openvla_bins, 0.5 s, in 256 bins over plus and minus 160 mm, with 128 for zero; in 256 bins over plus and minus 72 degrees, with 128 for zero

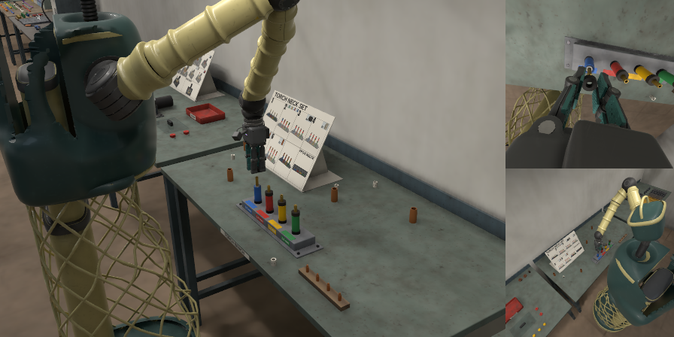R 11 -9 1847, 6 92 38, 38 33 -86, 24. Base. Camera 957, -5 -90 -43

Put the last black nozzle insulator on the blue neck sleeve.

129 138 132 127 128 128 34 128 128 128
